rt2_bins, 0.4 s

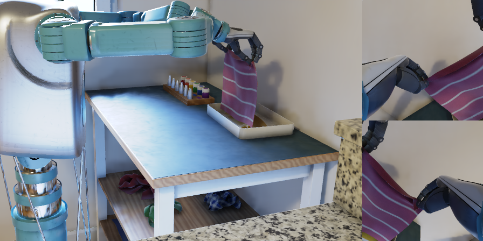R 672 -78 248, 47 2 -88, 88 3 47, 0, tips 16 42 123, 21 57 124, 4 58 125. L 669 111 255, 47 7 -88, -87 -14 -47, 1, tips 16 -42 122, 21 -56 124, 5 -58 124. Base. Camera 18 -1385 508, 30 90 -31, 95 -30 2

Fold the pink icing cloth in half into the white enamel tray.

0 139 129 118 128 125 128 255 128 128 128 128 128 128 128 128 128 139 128 118 128 126 128 255 128 128 128 128 128 128 128 128 128 128 128 128
